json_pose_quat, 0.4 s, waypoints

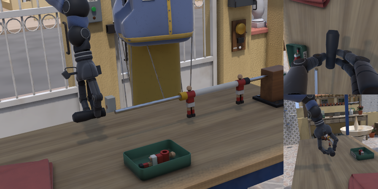R 980 -368 914, 28 10 -95, -90 -33 -30, 24, tips 0 -23 176, 15 24 177, -15 23 178. Camera 2247 -328 1378, -95 9 -31, 12 99 -7
{"arm": {"position": [0.980, -0.368, 0.914], "rotation": [0.124, -0.810, 0.566, -0.087], "gripper": 0.024, "thumb": [0.000, -0.023, 0.176], "index": [0.015, 0.024, 0.177], "middle": [-0.015, 0.023, 0.178]}}

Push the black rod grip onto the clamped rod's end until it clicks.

{"arm": {"position": [1.019, -0.342, 0.922], "rotation": [0.155, -0.807, 0.560, -0.105], "gripper": 0.010, "thumb": [0.000, -0.007, 0.169], "index": [0.015, 0.010, 0.173], "middle": [-0.015, 0.009, 0.173]}}
